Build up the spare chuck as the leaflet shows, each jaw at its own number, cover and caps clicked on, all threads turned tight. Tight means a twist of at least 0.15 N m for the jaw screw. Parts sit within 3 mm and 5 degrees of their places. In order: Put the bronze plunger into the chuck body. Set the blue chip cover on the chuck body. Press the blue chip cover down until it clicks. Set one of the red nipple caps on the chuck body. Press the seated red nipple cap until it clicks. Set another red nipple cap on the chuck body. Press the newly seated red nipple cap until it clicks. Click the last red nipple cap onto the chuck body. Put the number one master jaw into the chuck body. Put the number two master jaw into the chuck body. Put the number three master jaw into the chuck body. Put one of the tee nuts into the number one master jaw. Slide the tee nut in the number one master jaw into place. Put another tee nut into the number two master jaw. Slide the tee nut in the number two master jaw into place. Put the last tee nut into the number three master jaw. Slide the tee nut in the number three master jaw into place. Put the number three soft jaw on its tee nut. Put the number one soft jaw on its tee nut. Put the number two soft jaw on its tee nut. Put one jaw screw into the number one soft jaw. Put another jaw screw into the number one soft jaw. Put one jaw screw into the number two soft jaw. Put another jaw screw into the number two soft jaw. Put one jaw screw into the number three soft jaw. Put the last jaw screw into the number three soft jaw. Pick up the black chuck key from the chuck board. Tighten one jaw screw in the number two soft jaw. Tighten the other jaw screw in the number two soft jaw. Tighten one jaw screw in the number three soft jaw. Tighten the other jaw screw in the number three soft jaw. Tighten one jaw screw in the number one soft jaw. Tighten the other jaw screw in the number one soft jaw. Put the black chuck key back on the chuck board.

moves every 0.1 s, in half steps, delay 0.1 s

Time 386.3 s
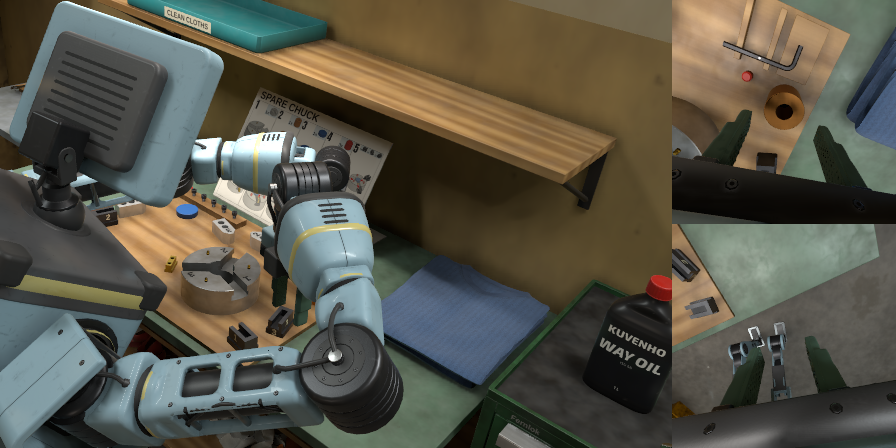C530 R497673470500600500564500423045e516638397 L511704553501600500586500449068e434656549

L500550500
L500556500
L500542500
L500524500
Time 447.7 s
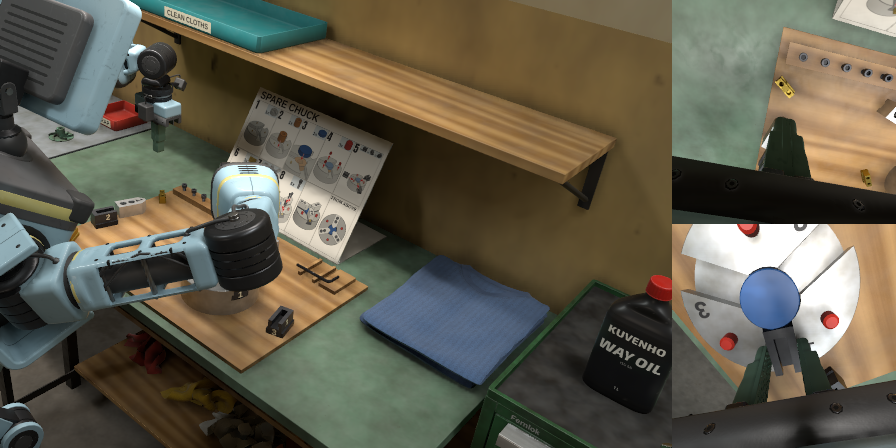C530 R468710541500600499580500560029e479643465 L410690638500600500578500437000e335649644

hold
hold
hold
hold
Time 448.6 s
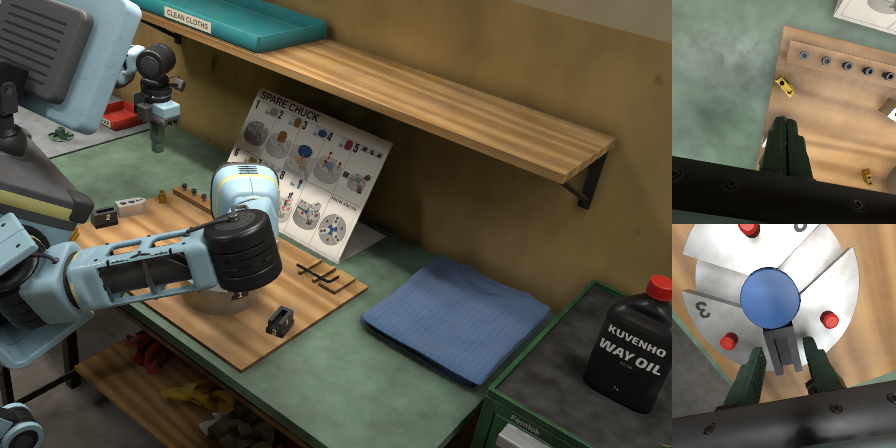C530 R468709541500600500580500560041e479643464 L409692636500600500577500436008e333649645

R535444451e491484444 L434544413500522500500e454512505
R553454427 L430548407498522502500
R564470411 L432544409498520502500
R570478405e492540412 L445536425498518500500
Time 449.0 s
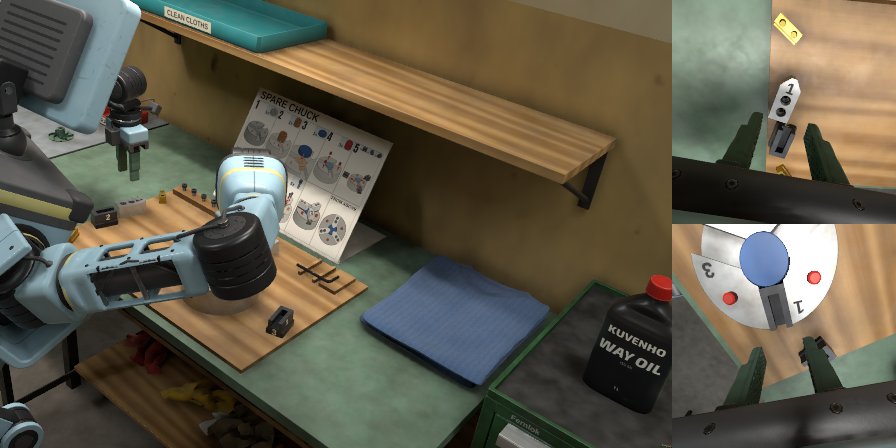C530 R476698531500600501580499560041e477640453 L395701618500600501566500425046e324653646

R570480405 L459526447498512500500
R570480405 L479514472500506500500
R566480411498500500500 L494506492
R555484427
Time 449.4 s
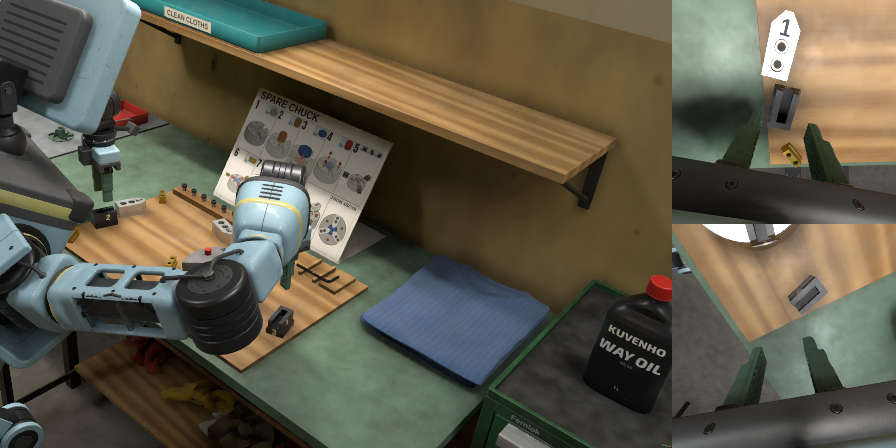C530 R491693511500600501580499560041e474648435 L386707606500600501559500419046e321655647

R537488449 L500500500498500502500
R520494474
hold
hold
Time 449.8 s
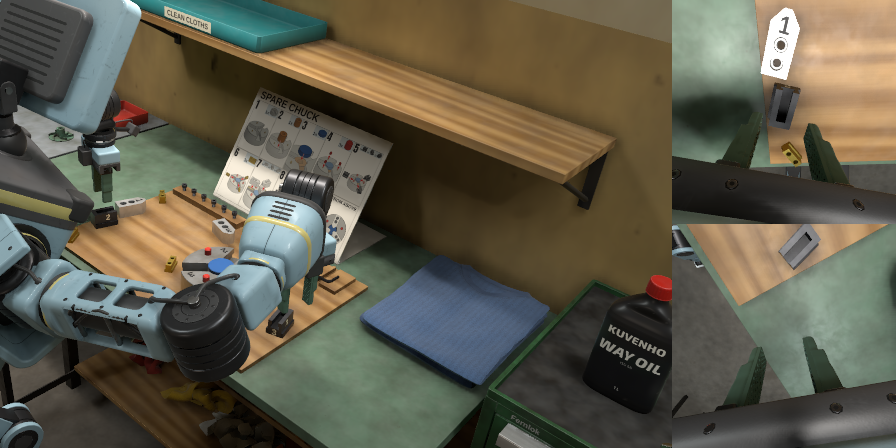C530 R500690499500600500580500560041e472652428 L386707606500600500559500419046e321655647

hold
L500526500
L498550500
L498554502
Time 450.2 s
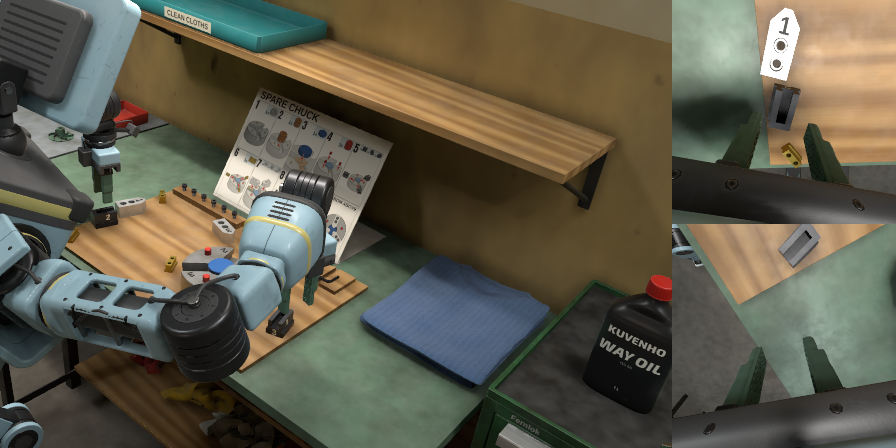C530 R500691498500600500580500560041e472652428 L386709606500600500559500419046e321656647

L500542502e500514502
Re498494500 L500524500
R500498500
L500500500
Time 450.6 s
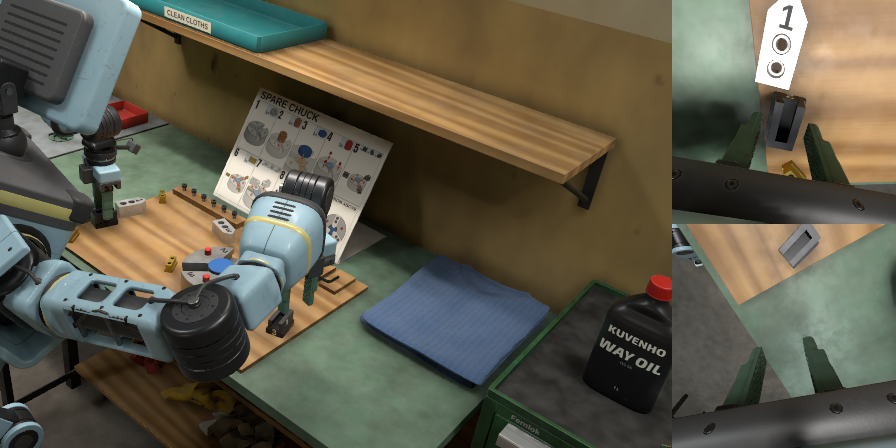C530 R500691499500600500580500560041e472651428 L386718607499600500559500419046e321660648

L500500500500500498460
L500500500500500498460
L500500500500500500463
hold
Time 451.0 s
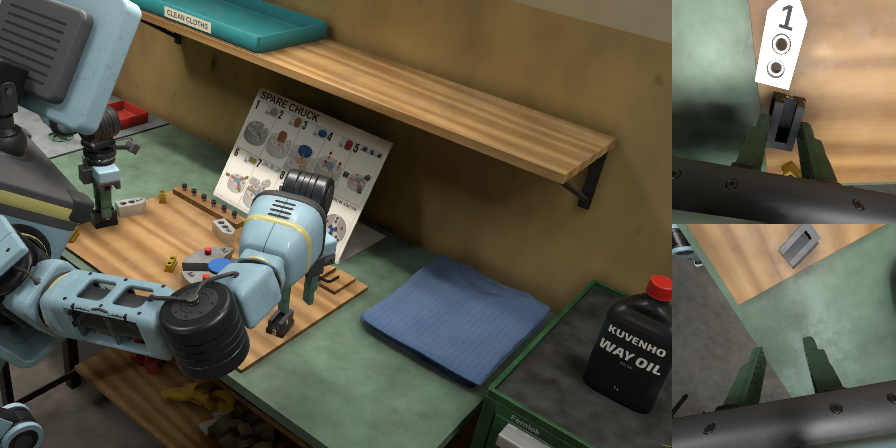C530 R500690499500600500580500560041e471651428 L386718607500600500559500419029e321660648

hold
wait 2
Le504514502
Le502524502
Re500504498 L500498500e502524502
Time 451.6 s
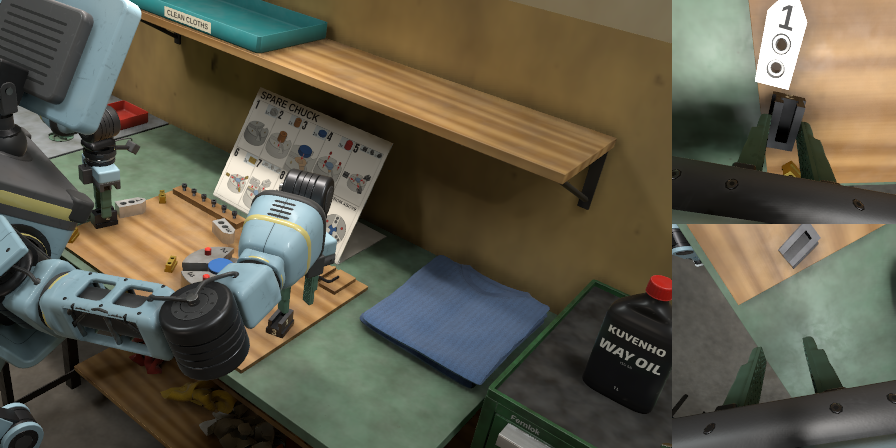C530 R500690499500600500580500560041e471651428 L386718607500600500559500419029e321661648

L500468500
L502432500
L522422492500496500500e526454494
L550436481500492500500
